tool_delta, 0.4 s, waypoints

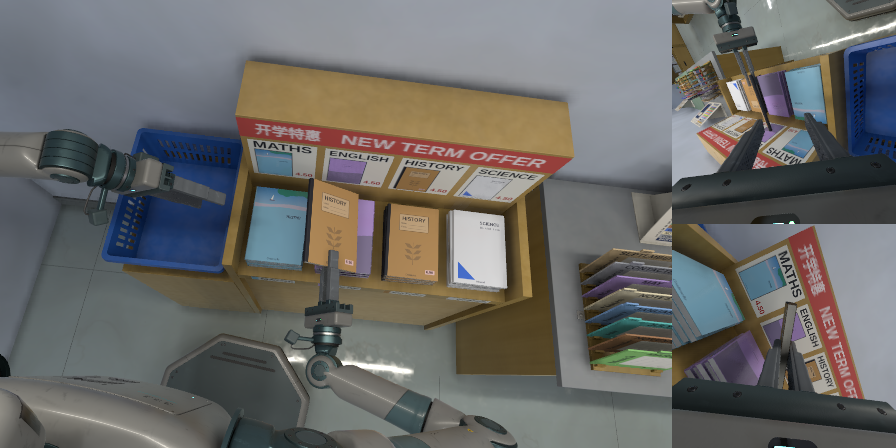R 71 957 262, 4 0 100, 51 -86 -2, 12. L -196 811 336, 68 73 5, -73 66 16, 70. Base. Camera 1248, 8 94 34, 100 -9 0

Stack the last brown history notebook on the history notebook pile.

R350563512517492459489 L499501494500500500500 B500500500
